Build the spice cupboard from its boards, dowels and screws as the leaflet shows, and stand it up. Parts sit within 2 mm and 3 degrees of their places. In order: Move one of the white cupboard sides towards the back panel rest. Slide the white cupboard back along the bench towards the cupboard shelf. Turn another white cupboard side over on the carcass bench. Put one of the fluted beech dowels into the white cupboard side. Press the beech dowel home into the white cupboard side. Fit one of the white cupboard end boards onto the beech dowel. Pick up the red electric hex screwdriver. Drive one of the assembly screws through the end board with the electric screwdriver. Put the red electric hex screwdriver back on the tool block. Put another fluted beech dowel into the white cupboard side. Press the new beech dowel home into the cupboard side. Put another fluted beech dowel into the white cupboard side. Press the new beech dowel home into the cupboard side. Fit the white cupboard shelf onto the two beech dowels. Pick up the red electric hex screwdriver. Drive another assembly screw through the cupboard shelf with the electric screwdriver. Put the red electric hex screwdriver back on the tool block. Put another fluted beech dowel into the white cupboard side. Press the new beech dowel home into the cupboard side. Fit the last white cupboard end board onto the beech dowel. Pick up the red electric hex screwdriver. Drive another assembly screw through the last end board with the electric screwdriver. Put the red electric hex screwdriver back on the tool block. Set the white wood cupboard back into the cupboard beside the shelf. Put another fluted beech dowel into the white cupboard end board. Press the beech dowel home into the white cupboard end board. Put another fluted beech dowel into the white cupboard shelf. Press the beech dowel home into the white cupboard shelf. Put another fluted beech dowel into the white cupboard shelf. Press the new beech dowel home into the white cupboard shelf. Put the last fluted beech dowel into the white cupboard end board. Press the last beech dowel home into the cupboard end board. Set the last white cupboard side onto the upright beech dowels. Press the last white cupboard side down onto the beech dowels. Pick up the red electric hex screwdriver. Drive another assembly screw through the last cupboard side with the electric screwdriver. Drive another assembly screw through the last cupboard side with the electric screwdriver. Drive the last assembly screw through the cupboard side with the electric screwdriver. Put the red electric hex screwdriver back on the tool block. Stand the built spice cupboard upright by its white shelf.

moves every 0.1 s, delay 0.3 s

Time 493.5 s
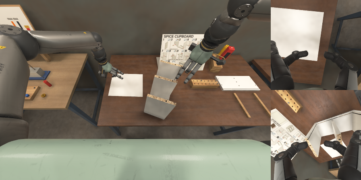C558 R572597353504598519435517426040t500470629i523601631m500528631r477602629e621511290 L451649379507600499400507503040t500530629i523397629m500472630r477397629e411544322 E500557

R441499523494525507500e445498531
R442500523494525506500e442501528
R443504522495525505500e444511526
R447517520495523505500e448522526
R457533517495519504500
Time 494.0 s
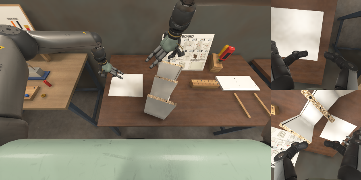C558 R539596366498600508407501464040t500470629i523601631m500528631r477602629e593508309 L451648379508600500400508503040t500530629i523397629m500472630r477397629e410544321 E500557

R475549511497512502500
R490559504500505501500
R499563501501501501500
R502562500
R502559499
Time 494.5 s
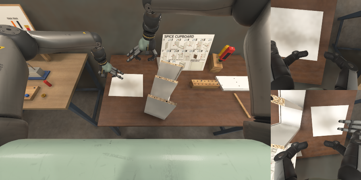C558 R515610376493600500400493502040t500470629i523601631m500528631r477603629e569520322 L452649379508600500400508503040t500530629i523397629m500472630r477397629e411544321 E500557

R501551498
R501536499
R501522499
R502510499
R501502498
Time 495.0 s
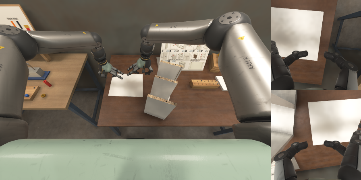C558 R513642377493600500400493503040t500470629i523601631m500528631r477603629e566540327 L452649379508600500400508503040t500530629i523397629m500472630r477397629e411544321 E500557

hold
hold
hold
hold
R502499499
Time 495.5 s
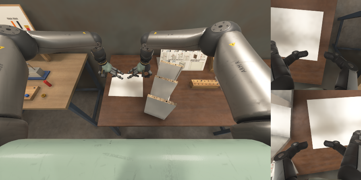C558 R513648377493600501400493502040t500470629i523601631m500528631r477603629e566544327 L452649379508600500400508503040t500530629i523397629m500472630r477397629e411544321 E500557

hold
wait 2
R501509498 L501509500
R501521498500501500500 L501520502
R502532498 L502531503500500501500
R502537499 L503537504
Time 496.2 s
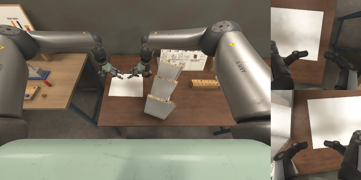C558 R514649377493600501400493502040t500470629i523601631m500528631r477603629e566544327 L452649379508600500400508503040t500530629i523397629m500472630r477397629e411544321 E500557

R501537498500501500500 L503537503
R501531498 L501530502e517522504
R501522498500500500500 L501521500e514514503
R501516498 L501515498
R500510498 L500509499
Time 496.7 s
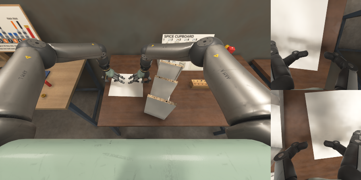C558 R514667376493600500400493504040t500470629i523601631m500528631r477603629e563555327 L453667381507600499400507503040t500530629i523397629m500472630r477397629e418555323 E500557

R501507499 L500507499
R501503499 L500504499500501500500
R501501499
Lt500500501
Lm500500501
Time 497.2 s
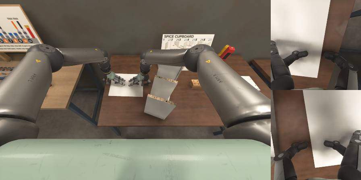C558 R514674377493600500400493504040t500470629i523601631m500528631r477603629e560562327 L453673382507600500400507503040t500530628i523397629m500472630r477397629e421560324 E500557

Lm500499502
Lt500500502
R500500499
R500501499 L501502498
L501502498m500499502
R500502499 L501502498m500499502
L501501498
R500502499 Lm500499502
hold
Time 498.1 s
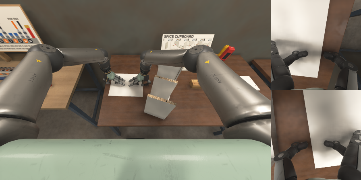C558 R514675377493600500400493504040t500470629i523601631m500528631r477603629e560562327 L453673382507600500400507504040t500529629i523397629m500472630r477397629e421560324 E500557

Rt500500501
Lm500498502
R499502499 L501502498
R497502499 L504502498
R495502499 L506502498
R494502499e491501499 L507502498m500497502
R494502498 L507502498m500496502
R494502498 L507502498
R496502498t500500502 L506502498t500500501
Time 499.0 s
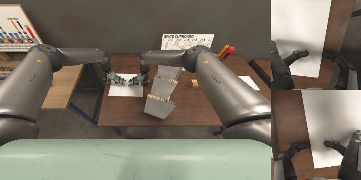C558 R513675377493600500400493504040t500470628i523601631m500528630r477603629e558563327 L454673382507600500400507504038t500530629i523397629m500474631r477397629e422560324 E500557

R497502498 Lm500495501
hold
Lt500498500
Rt500502501
R497502498 L505503498t500497500
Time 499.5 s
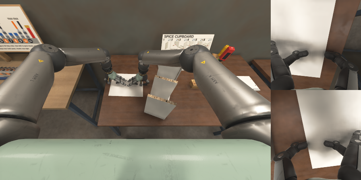C557 R512675377494600500400494504041t500469629i523601631m500528630r477603629e556562327 L455673382507600500400507504041t500531630i523397629m500472631r477397629e423560325 E500557

R495502498 L507502498
R494503498t500503501 L508502498t500496500m500498501
Lm500499501
Rt500505500 Lt500493498i500503502m500511496r500502502
R496503498t500506500 Lt500485495i500506505m500524489r500506505
Lt500478490i500506505m500532480
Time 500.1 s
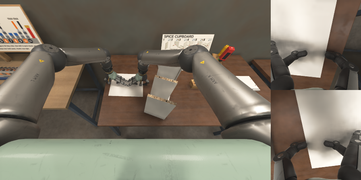C557 R511674377494600500400494504043t500468630i523601631m500528630r477603629e555562327 L456673382506600500400506503045t500533630i523397629m500470631r477397629e424560325 E500557

R495503498t500507499 Lt500481493i500506505m500519489r500506505
R494503498 L510501497t500499500i500496497m500482509r500496496
Rt500508499 L513500497t500501501i500496497m500475514
R494503498t500509499 Li500494495m500477512r500495495
R494503498t500510499 Li500498498m500489503r500497498
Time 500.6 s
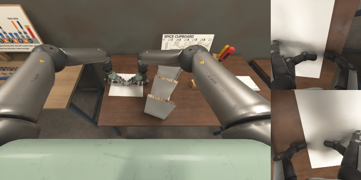C558 R511674377495600500400495504043t500467630i523601631m500528630r477603629e555562327 L455673382506600499400506503013t500528628i523403633m500498616r477402633e424560325 E500557

Lt500495500
Rt500510498 L506503498t500493500
R494500498t500511498 L506500498t500491500
R494496498 L506496498t500490499
R493491498t500512497 L506490498t500489498
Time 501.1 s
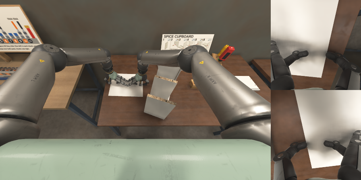C557 R511674377494600500400494504043t500468630i523601631m500528630r477603629e554562327 L456673382506600500400506503045t500535629i523398629m500473630r477397628e424560325 E500557

R494485498 L506485498t500488497
R494479497 L507479498t500486496
R494475497t500512495 L507475497t500485495
R494475498 L508474498t500485495
R494477498t500512494 L508478498t500484494
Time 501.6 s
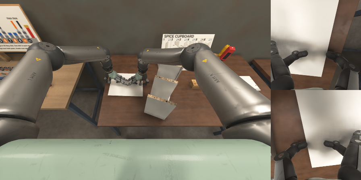C558 R511672377494600500400494504042t500469631i523601631m500528630r477603629e557560326 L456670381506600499400506504046t500536631i523397629m500472630r477397629e422558324 E500557

R493483498 L508484499t500484493
Rt500513493 L508491498t500484493
Lt500483492
Rt500513492
Rt500513492 Lt500483491
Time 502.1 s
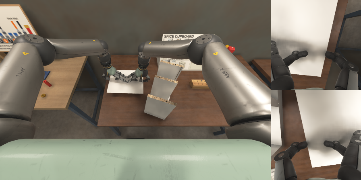C558 R511661377494600500400494504042t500469631i523601631m500528630r477603629e560553327 L456660382506600499400506503044t500534631i523397629m500472630r477397629e419551324 E500557

R493496498t500514492 L509496498
R493491498t500514492e492494500 L509492498t500483491e507494502
R492485498e491487500 L510486498e508488502
R491479498t500514492e491483500 L510479498t500484492e508483502
R491475498e492480500 L510475498t500484492e507480502
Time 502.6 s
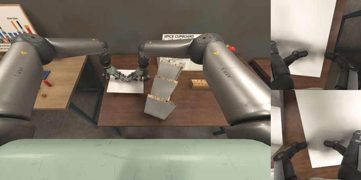C558 R511660377494600500400494504042t500469629i523601631m500528630r477603629e561553327 L455659381506600499400506503042t500531629i523397629m500472630r477397629e419551324 E500557

R491471498t500515492e494479500 L510472498e505479501
R491475498e493482500 L511476498t500483492e506483502
R491480498t500515493e492485500 L511479499e508485503
R491480498e492485500 L511479498t500483493m500500501e508484502
R491478498t500516493e492483500 L511477498e507481502
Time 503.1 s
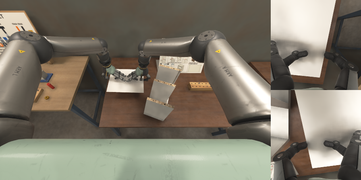C558 R512658377494600500400494504041t500469629i523601631m500528630r477603629e561551327 L455657381506600499400506503041t500531629i523397629m500472630r477397629e418550324 E500557

R491480498e491485500 L510480498e507483502
R490480497e491485500 L510480498e508484502
R490478498e492483500 L511478498e508484503
R491480498t500516493e492486500 L511480498e507485502
R491482498t500517493e492488500 L511482498e508487502
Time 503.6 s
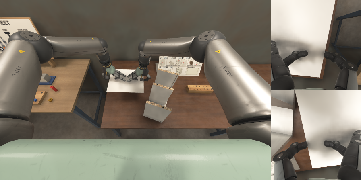C558 R512659377494600500400494504041t500469629i523601631m500528630r477603629e561552327 L455658381506600499400506503041t500530629i523397629m500472631r477397629e418550323 E500557

R491481498e491486500 L511481498e508485502
R490478498e491483500 L511478498e509482503
R490476497e491481500 L511476498e508481502
R490477497e491482500 L511477498e508481502
R490482498e490486500 L511482498t500483493e509486503
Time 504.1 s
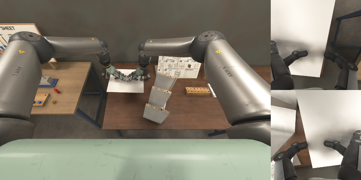C558 R512659377494600500400494504040t500470629i523601631m500528630r477603629e561552327 L455658381506600499400506503041t500530629i523397629m500472631r477397629e418551323 E500557

R490489498e489492500 L511488498e509491503
hold
hold
Rt500517492 Lt500483492
hold
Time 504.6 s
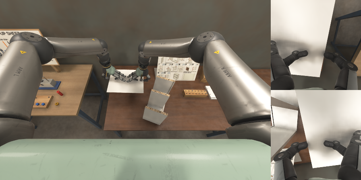C558 R512660377494600500400494504040t500470629i523601631m500528630r477603629e561552327 L455659381506600499400506503041t500530630i523397629m500472631r477397629e419550324 E500557

hold
R493485495 L513485497
R495474493 L515474495
R499468489501501501500 L519468491501502499500
R504468483500502501500 L524469487500503499500
R510475476500503502500 L531475482500504499500
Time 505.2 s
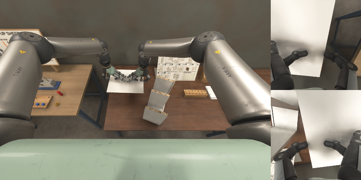C558 R512659376494600500400494504040t500470629i523601631m500528630r477603629e562550327 L455657381506600499400506503040t500530630i523397629m500472631r477397629e418549323 E500557

R515484471500503502500 L537483478500505499500
R518489468500504502500 L540489475500505498500
R518491468500504501500e532491491 L541491475500505498500
R517492468500504501500 L540493474500506499500
R516493470500504502500 L538493475499506499500
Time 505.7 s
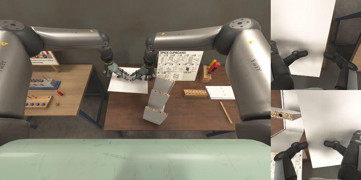C558 R520646367494600501401494509040t500470629i523601631m500528630r477603629e578541325 L464645374505600500400506508040t500530630i523397629m500472631r477397629e416541322 E500557

R512494475500503502500t500516493 L534493479499504498500e516496504
R506494482500502501500 L527494484500503498500
R498495491 L519496490
hold
hold
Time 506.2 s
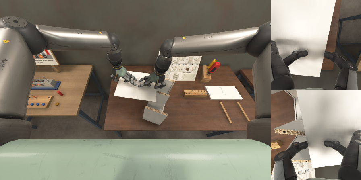C558 R534645350494600501402494517040t500470629i523601631m500528630r477603629e597539319 L478643363505600498401506516041t500530630i523397629m500472631r477397629e420540324 E500557

hold
L510497496t500483491
R492496499501500502500 L512497495
R497497493501501502500t500517492 L517497490500502498500
R503497486501502502500 L524497485500503498500
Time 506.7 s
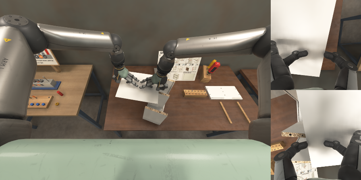C558 R536644348495600500402495518041t500470630i523601631m500528630r477603629e599538317 L481643361506600498402506517041t500530630i523397629m500472631r477397629e421539324 E500557

R509497479501503501500 L530498481500504499500
R513497475501503501500 L535498477500504499500
R515498474500503502500t500518492e521499486 L537498475500504498500
R515498473500504502500 L537498475500505498500
R514498474501504501500 L536498476500505498500
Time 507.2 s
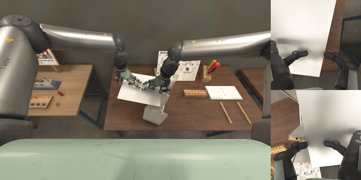C558 R541644342494600501403494522041t500469630i523601631m500528630r477603629e605539314 L486643357506600498402506520041t500530630i523397629m500472631r477397629e423539324 E500557

R514498475501504501500 L535498475500505498500
R514498475501504501500 L535498475500505499500
R514497475501504501500t500519491 L535498475500504499500
R514497475501504501500 L535498474499504498500e528500501
R513498476501503501500e517501479 L534498475499505498500e526500501
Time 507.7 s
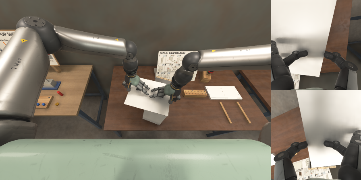C558 R553645327494600501404494529041t500469630i523601631m500528630r477603629e619540303 L500643346506600498404506528041t500530630i523397629m500472631r477397629e431541326 E500557

R508498482501502501500 L529498479500504498500
R503497489500502501500t500519490 L522498484500502498500t500483490
R497497497 L515498489
R493497501501500501500 L510498493499501498500
R491497503 Lt500482490
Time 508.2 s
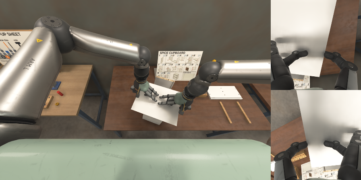C557 R564645313494600502406494535041t500469631i523601631m500528630r477603629e630542291 L512644337505600498406505535041t500531630i523397629m500472631r477397629e442541327 E500557

hold
hold
hold
R491501503 L508502493500500498500
R490505503502499500500t500519489 L507507492501500497500
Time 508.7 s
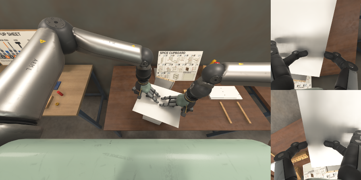C558 R566645312494600501407494536041t500469630i523601631m500528630r477603629e632542288 L514644335505600497407506535041t500531630i523397629m500472631r477397629e444542327 E500557

R489506503 L507508493501500497500
R489506503502500500500t500520489 L507507494
R490505502 L508506493t500481491
R491504503502499501500 L509504493
R492503503 L509503494
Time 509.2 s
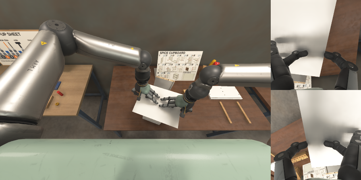C558 R566648312495600502407495535041t500469630i523601631m500528630r477603629e631543290 L514647335506600499406506535041t500531630i523397629m500472631r477397629e442544327 E500557

R491503503 L509503494
L509501494500500498500
hold
hold
hold
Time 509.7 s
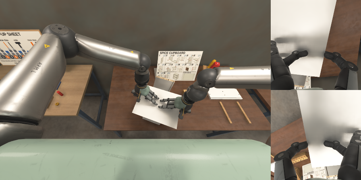C558 R565652311496600503406495535040t500470630i523601631m500528630r477603629e630545291 L513651335506600499406506535041t500531630i523397629m500472631r477397629e443546327 E500557

R491498503 L510498494
R491499503 L510499494t500481490
L509499494
R491498504
hold
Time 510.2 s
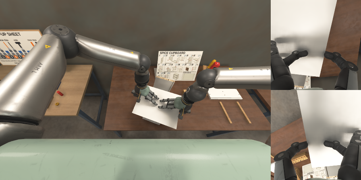C558 R565652311496600503406495535040t500470630i523601631m500528630r477603629e630545291 L513651335506600499406506534041t500531630i523397629m500472631r477397629e443546327 E500557

R491497503
Rt500519490
L509498494
R491499503 L509499494
L509500494
Rt500518491
L510499494
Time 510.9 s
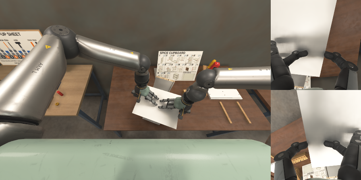C558 R566653311496600503406495535040t500470630i523601631m500528630r477603629e630546291 L513652335506600499406506534041t500531630i523397629m500472631r477397629e443547327 E500557

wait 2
R494498502 L506499496m500500499
R498498500 L502498497
R501497498e506506492 L499498498
R503497497e507507490 L496497500t500485492
R505497496 L494497500t500487493
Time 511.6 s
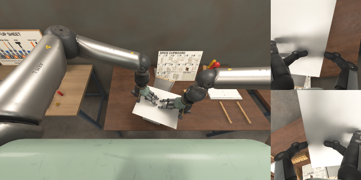C558 R566653311496600503406495535040t500471629i523601631m500528630r477603629e631546291 L513652335507600499406507535040t500530629i523397629m500472631r477397629e443547327 E500557

R507498495t500498501 L491498502t500501501m500500501
R504499497t500488506 Lt500512506
Rt500485506 L497499500t500514506
Rt500489504 Lt500512504
hold
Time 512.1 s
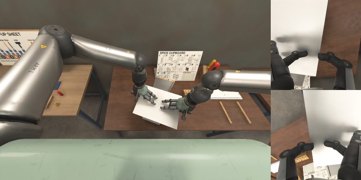C557 R569652310495600504406494534025t500486622i523601630m500528630r477603629e635548285 L510651336508600499407508535025t500515622i523397629m500472630r477397629e439547327 E500557

hold
hold
R498499498
Rt500499500 L498499499
R498499499
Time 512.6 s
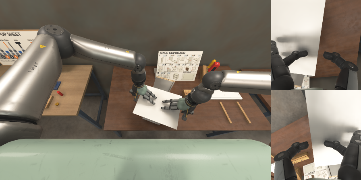C558 R569652310495600504406494535039t500472629i523601630m500528630r477603629e635548285 L510651336508600499407508535040t500529628i523397629m500472631r477397629e438547327 E500557

hold
hold
hold
R499488499 L499489498
R499477498 L499477499e498484499
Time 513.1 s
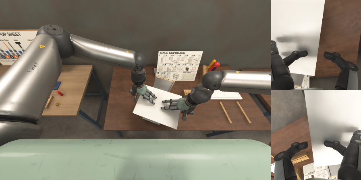C558 R569652310495600504406494535040t500471629i523601630m500528630r477603629e635548285 L510651336508600499407508535040t500530629i523397629m500472631r477397629e438546327 E500557

R499475498 L499468499e498477498
R499479498 L499465498
R499487499 L499471499
L499480500
L499489500
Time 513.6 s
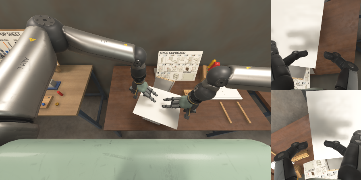C558 R569644310495600504406494534040t500470629i523601630m500528630r477603629e636545283 L510641336508600499407508535040t500530629i523397629m500472631r477397629e437540327 E500557

hold
hold
hold
hold
Lt500505506i500504503m500495505r500504503
